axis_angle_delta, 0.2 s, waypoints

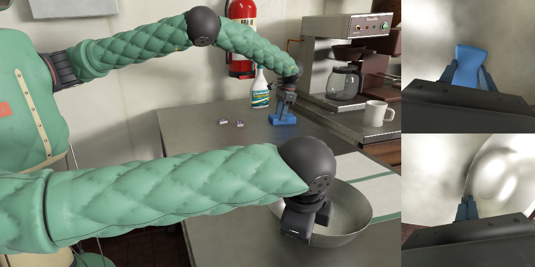R 990 100 961, 0 35 -94, 0 94 35, 3. L 736 805 934, -16 -11 -98, -57 82 0, 50. Camera 1050 -340 1366, -50 77 -40, 85 53 -6

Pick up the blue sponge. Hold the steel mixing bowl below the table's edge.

right position: -0.1 -0.1 0.1; rotation: -0.99 0.10 -0.09 0.6; gripper: 0.0
left position: 0.0 0.0 0.0; gripper: 4.9
